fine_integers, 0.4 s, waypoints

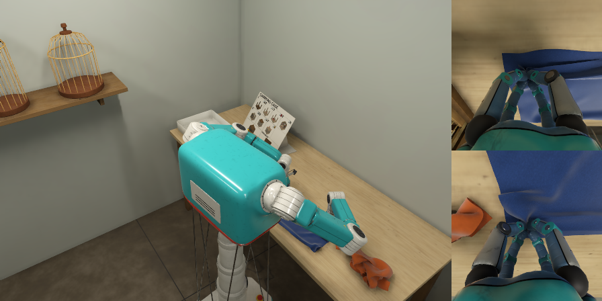R 427 -251 27, 1 -1 -100, 79 62 0, 6, tips 0 -8 123, 8 0 123, 0 11 123, -6 0 123. L 451 93 25, 0 0 -100, 61 -79 0, 2, tips 0 10 122, 6 0 123, 0 -6 123, -10 0 123. Base. Camera -672 -812 1353, 51 63 -59, 77 -64 -2
42720,-25110,2689,13665,28155,-35,613,0,-849,12349,847,0,12299,0,1104,12343,-565,0,12275,45069,9280,2481,-29691,-10164,-37,225,0,970,12233,630,0,12251,0,-595,12305,-1039,0,12278,0,0,0

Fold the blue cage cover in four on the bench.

42699,-25175,2668,13661,28143,-49,411,0,-1855,12150,1647,0,12100,0,1606,12045,-1567,0,12077,45162,9286,2469,-29689,-10182,-53,553,0,1972,12133,1633,0,12052,0,-1596,12106,-1640,0,12078,3,0,-2
